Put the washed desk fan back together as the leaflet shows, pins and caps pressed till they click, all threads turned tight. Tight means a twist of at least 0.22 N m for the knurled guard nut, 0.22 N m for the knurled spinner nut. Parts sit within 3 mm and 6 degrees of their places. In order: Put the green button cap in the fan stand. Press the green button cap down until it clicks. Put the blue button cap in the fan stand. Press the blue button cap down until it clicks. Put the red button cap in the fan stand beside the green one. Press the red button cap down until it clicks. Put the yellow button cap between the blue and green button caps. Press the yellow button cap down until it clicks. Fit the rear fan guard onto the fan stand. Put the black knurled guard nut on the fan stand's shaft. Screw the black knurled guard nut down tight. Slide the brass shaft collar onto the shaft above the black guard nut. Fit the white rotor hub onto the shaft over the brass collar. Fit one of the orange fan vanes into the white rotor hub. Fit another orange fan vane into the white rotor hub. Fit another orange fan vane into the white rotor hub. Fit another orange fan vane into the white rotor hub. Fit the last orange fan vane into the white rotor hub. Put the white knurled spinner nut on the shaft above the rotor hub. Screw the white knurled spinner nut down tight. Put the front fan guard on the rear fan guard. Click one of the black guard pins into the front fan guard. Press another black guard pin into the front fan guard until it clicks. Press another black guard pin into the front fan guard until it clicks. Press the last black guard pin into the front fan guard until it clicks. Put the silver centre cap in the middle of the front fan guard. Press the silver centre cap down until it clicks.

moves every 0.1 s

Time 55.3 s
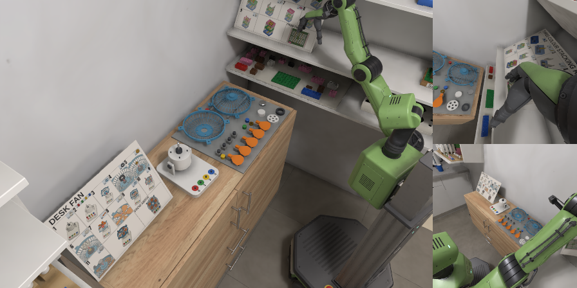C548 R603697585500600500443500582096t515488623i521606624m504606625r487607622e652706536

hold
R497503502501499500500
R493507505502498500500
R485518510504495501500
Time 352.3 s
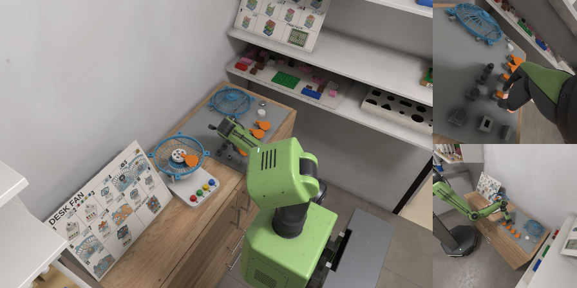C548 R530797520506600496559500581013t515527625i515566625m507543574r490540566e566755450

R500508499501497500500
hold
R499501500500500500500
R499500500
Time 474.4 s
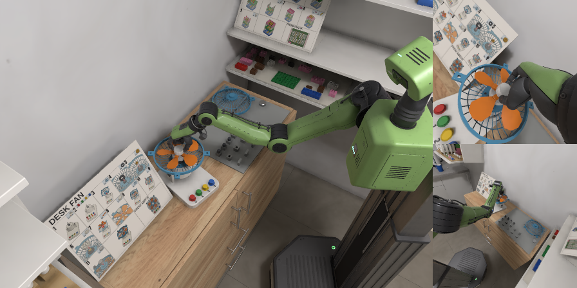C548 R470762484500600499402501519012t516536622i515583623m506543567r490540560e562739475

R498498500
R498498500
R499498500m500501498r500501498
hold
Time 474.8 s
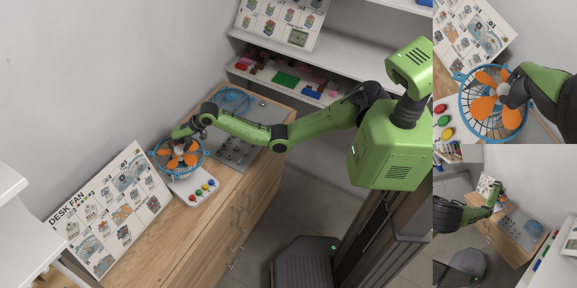C548 R470762484500600499402501519012t516537622i515584623m506544565r490541557e562739475

hold
hold
R498498500
R499498500
hold
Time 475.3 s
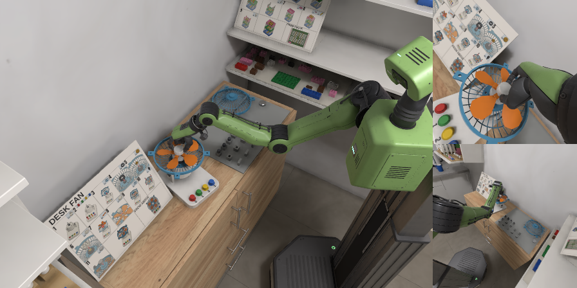C548 R471762483500600499402500519011t516539622i515586623m506544563r490542556e562739475

hold
hold
hold
R499497500
hold
hold
hold
R499497500
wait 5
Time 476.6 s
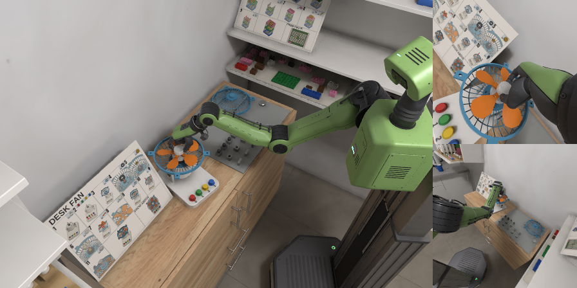C548 R471762483500600499402501519011t516541621i515588623m506544563r490542556e563740475

R498497499501499500500
hold
R498497499501499501500
hold
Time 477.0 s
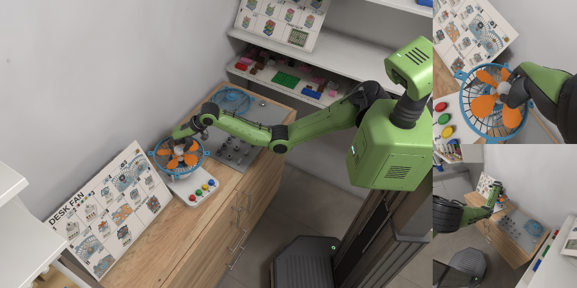C548 R471762483500600500402500517011t516541621i515588622m506544563r490542556e563740475

hold
R498497499500500500500t506535478i507447485r500501500
Rt502513494i502481499
Rt500499500i500501500r500499500
Rt500499500i501503500r500499500
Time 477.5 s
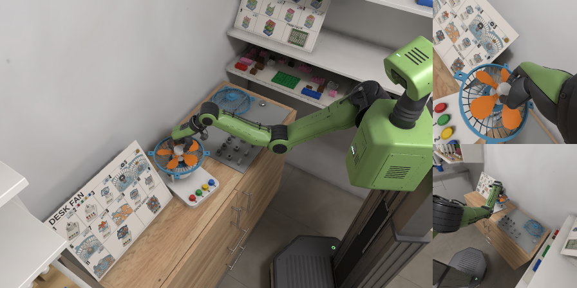C548 R470762483500600500402500517013t515537622i514587623m506544563r490543556e562739475

Rt500499499i500505499
Rt500498499i500505499
R500500500t500480501i500506501m500499505r500499504
Rt500474502i501501502m500500506r500498507
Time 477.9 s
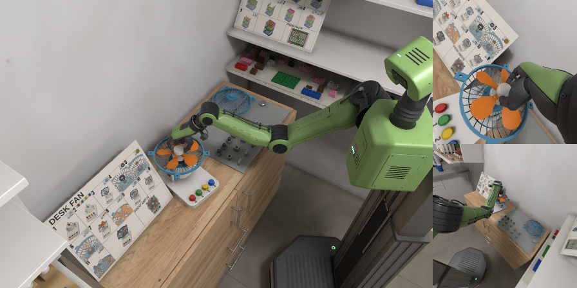C548 R470761483500600500402500517022t515532622i514594622m506544564r490542556e562739475

Rt500480502i501496502m500500506r500499508
Ri501492502m500500506
Ri500492501r500500504
Ri500492501m500500504
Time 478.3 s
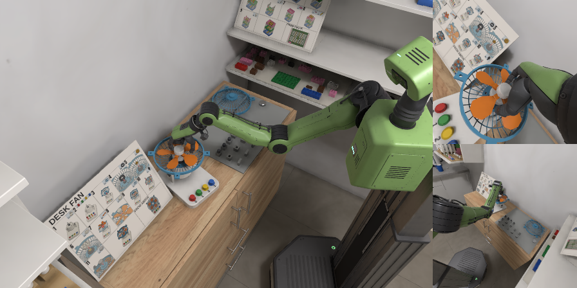C548 R470761483500600500402500517039t515512624i515588625m506544572r490540565e562739475

Ri500493500
Ri500493500m500500501
Ri500492500
Ri500492500
Ri501491500
hold
Ri501490500
hold
Ri500489500
hold
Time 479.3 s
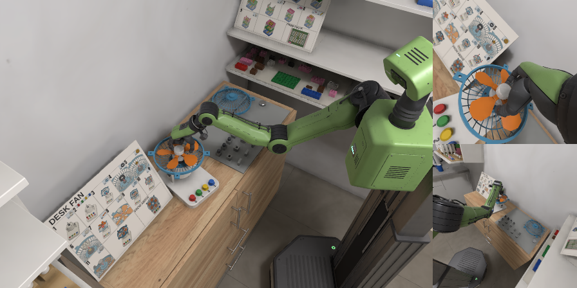C548 R470761483500600500402500517037t515512624i515585625m506544574r490540566e562739475

Ri500489500
Ri501489500
Ri501488499
hold
Ri501488499
R503500502499503500500i501488499
R504500502498504500500i501487499
hold
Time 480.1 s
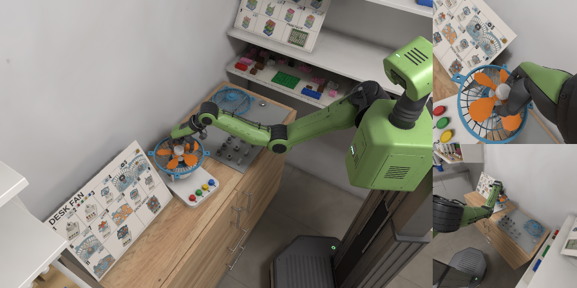C548 R470761484499600498402499520037t515512624i516583625m506544574r490540566e562739475

R504500501
hold
Ri500487499
hold
Rt500504500i500493500
R503500501t500505500i500498500
R502500501i500499500
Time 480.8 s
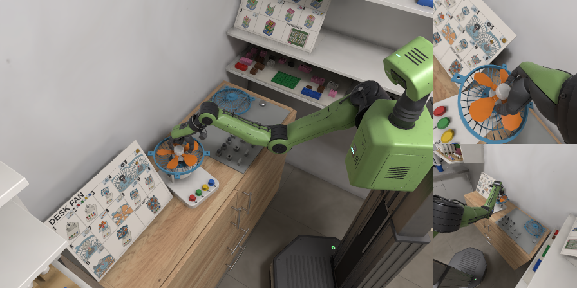C548 R470761484499600498402500521034t515515624i516585625m506544574r490540566e562739475

Rt500504500i499500500
hold
Rt499503500i499500500
Rt500503500
hold
R500500500t500502500
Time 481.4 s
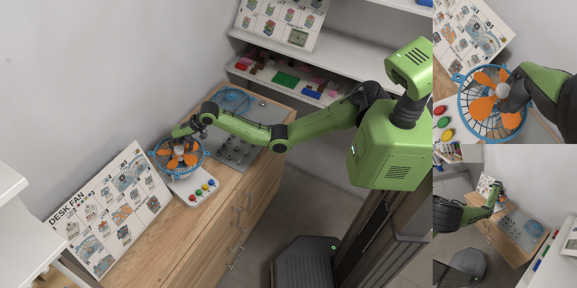C548 R470761484500600498402500521030t515521624i515587625m506544574r490540566e562739476

Rt500502500
hold
Rt500502500
Rt500502500
hold
Rt500497500
Rt501512497i501484499m500500499r500500499
Rt503533488i504462492m500500497r500500497
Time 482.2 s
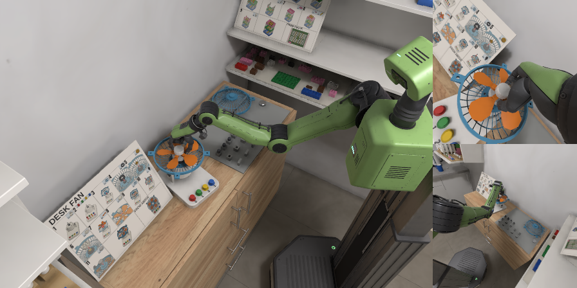C548 R470761484499600498402500521021t516528623i515584625m506544574r490540565e562739476

Rt506550473i507444478
Rt506544472i508443473m500500497r500500497
R502500499t507547469i509441469m500500497r500500497
Rm500500497
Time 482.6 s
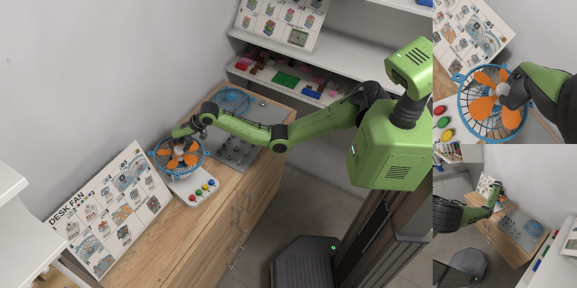C548 R470762484500600498402500521012t516538621i515584624m506544570r490540561e562739476

Rm500500497r500500497
Rm500500497r500501497
hold
Rm500500497r500501498
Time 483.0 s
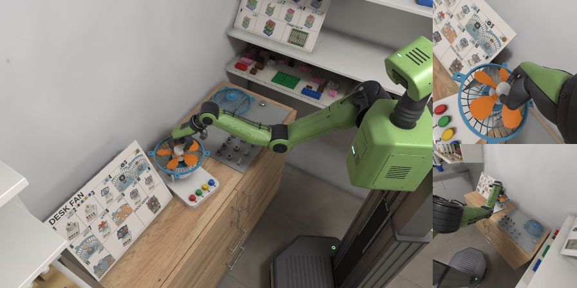C548 R471762484500600498402500521011t516539621i515586623m506544566r490541558e562739476

R499499500
Rm500500497r500501498
hold
hold
R499498500
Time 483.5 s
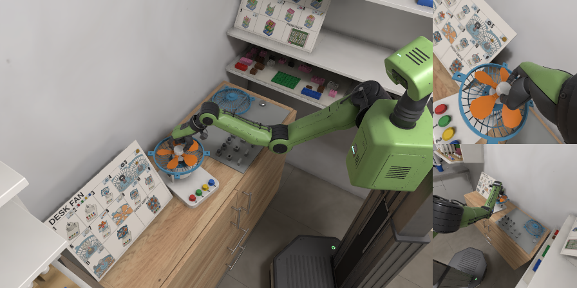C548 R471762484500600498402501521011t516540620i515587623m506544563r490542556e563740476

hold
hold
hold
hold
R499498500
hold
hold
hold
hold
R499498500
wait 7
R499498500
R499498499501499500500
hold
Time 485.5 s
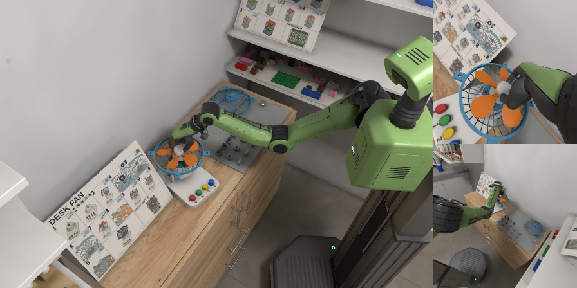C548 R471762484500600498402501520010t516541620i514588623m506544563r490542556e563740475

hold
hold
Rt503522488i504463494m500501500
Rt500499500i500499500m500500501
Rt500499500i500502500m500499500
